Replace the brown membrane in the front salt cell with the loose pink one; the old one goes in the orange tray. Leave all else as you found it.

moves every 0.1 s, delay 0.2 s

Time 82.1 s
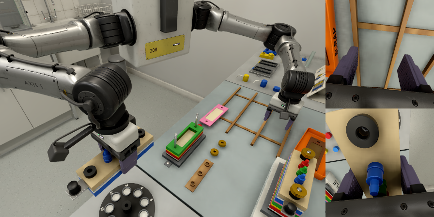C538 R474589315500600500423500563056e398539345 L608624387500600499428501569067e630566465

L455494530e502500507
L455494530e499500500
L455494529e499502498
L455495528e497505494
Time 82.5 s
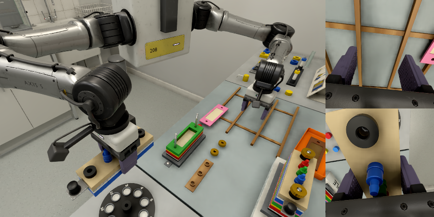C538 R474589315500600500423500563056e398539345 L587621401500600499427501569070e631566469

L458496527501499500500e497504491
L462497525e495505488
L469502520
L477507514
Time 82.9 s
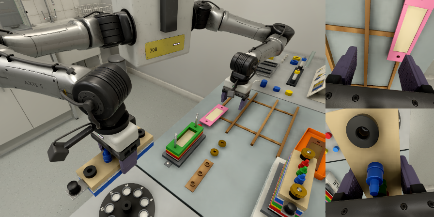C538 R474589315500600500423500563056e398539345 L569619412501600500427501568070e629568466

L487512508
L495514503
L499510501
hold
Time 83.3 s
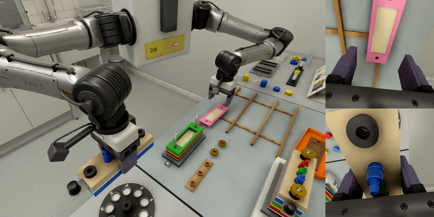C538 R474589315500600500423500563056e398539345 L561622417500600500427500568070e628572463

L500500499
hold
hold
hold
L500506499
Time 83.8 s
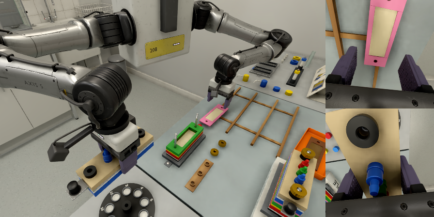C538 R474589315500600500423500563056e398539345 L560625418500600500427500568070e627573464

L500513499
L499519499
L499521499
L500521499
L500519499
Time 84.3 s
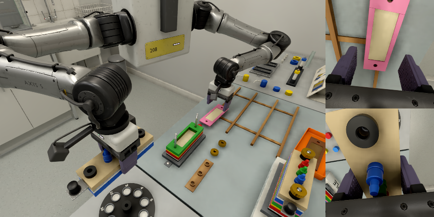C538 R474589315500600500423500563056e398539345 L560629417500600500427500568070e627576464

L500516500
L499514500
L500508499
hold
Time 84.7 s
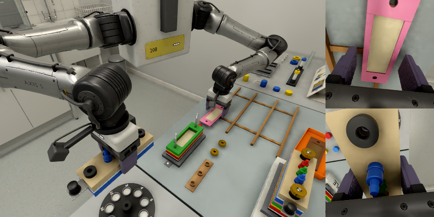C538 R474589315500600500423500563056e398539345 L560638417500600500427500568070e625581465

hold
L500500500500500500460
L500500500500500501460
L500500500500500501460
L500500499500500500500
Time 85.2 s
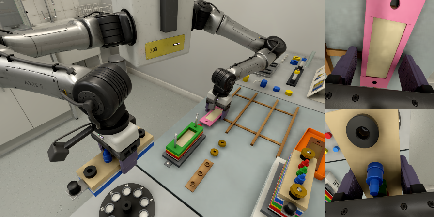C538 R474589315500600500423500563056e398539345 L560640417500600500427500568070e625581465

L500500499500500499460
L500500499500500500490
L500500499500500500490
L500500500500500500490
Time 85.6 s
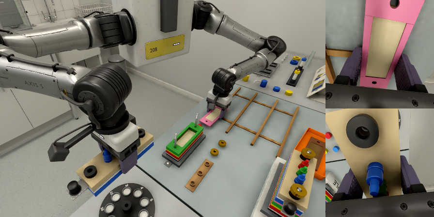C538 R474589315500600500423500563056e398539345 L560639417500600500427500568055e625581465

hold
hold
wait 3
L500493499
L500485499
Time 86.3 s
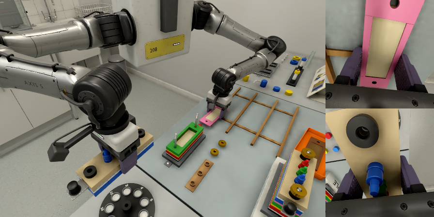C538 R474589315500600500423500563056e398539345 L560640417500600500427500568055e625581465

L500477499
L500472499
L499468498
L498466497
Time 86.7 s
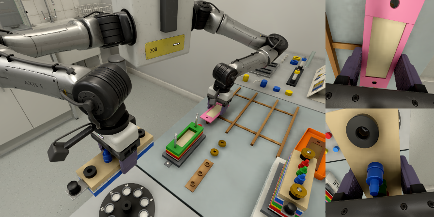C538 R474589315500600500423500563056e398539345 L560631417500600500427500568055e627577465

L497465496e502479490
L495465494500499500500e501477487
L493465491
L490465488500499500500
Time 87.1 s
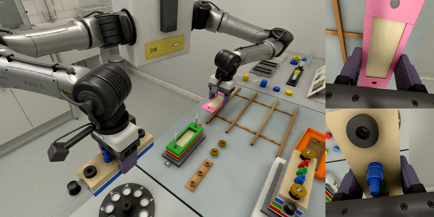C538 R474589315500600500423500563056e398539345 L559618416500600500427500568055e627571462

L485466483500499500500
L480470477500498500500
L475478471
L470485466
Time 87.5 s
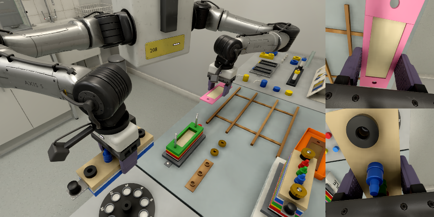C538 R474589315500600500423500563056e398539345 L553602409500600500425500566055e624561450

L467494463499499501500
L465500461
L464505460500499500500
L464507460500499500500
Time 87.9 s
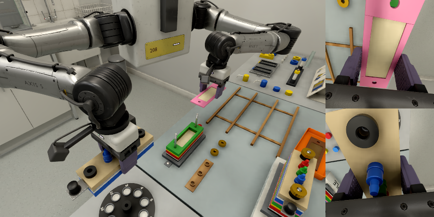C538 R474589315500600500423500563056e398539345 L540599394499600500424500565055e612560432

L466508461499499500500
L469509465499499500500
L476514473499499500500
L484518482
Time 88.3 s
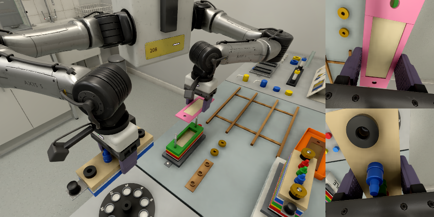C538 R474589315500600500423500563056e398539345 L526602377500600500423500564055e597561418

L493519491
L498517496
L500510499
hold
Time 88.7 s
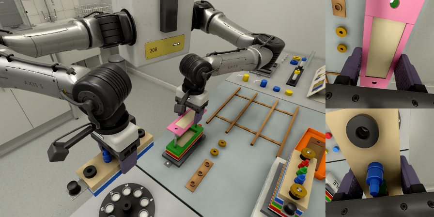C538 R474589315500600500423500563056e398539345 L522608373500600500423500564055e592564415

hold
hold
L500501499
L500504499
L500505499
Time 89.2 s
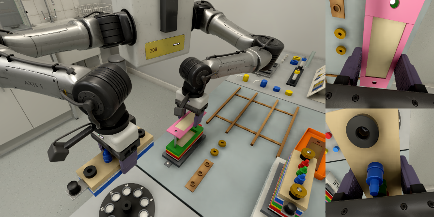C538 R474589315500600500423500563056e398539345 L522610372500600499423500564055e591566416

L500506500
L500506500
L500506499
L500505499
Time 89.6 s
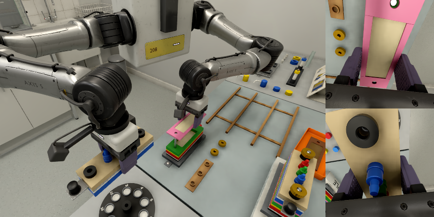C538 R474589315500600500423500563056e398539345 L522612372500600499423500564055e591567416

L500505499e500499500
L500505500
L500505499
L500506499
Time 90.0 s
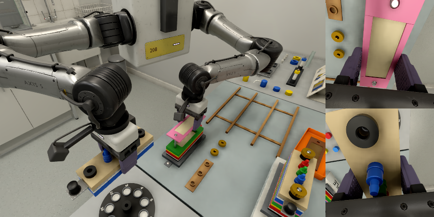C538 R474589315500600500423500563056e398539345 L522615372500600499423500564055e591567416

L500506499
L500505500
L500505500
L500506500
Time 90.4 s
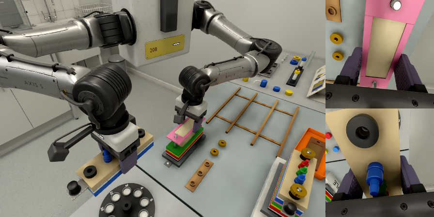C538 R474589315500600500423500563056e398539345 L522617372500600499423500564055e591569416

L500506500
L500505499
L500505499
L500505499
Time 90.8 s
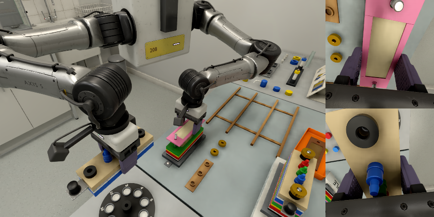C538 R474589315500600500423500563056e398539345 L522620372500600499423500564055e591570416

L500505500
L500506500
L500506499
L500506499
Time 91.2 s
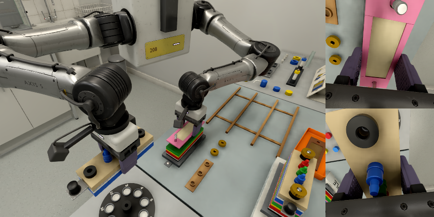C538 R474589315500600500423500563056e398539345 L522622372500600499423500564055e591571417

L500505499
L500505500
L500505500
L500506499
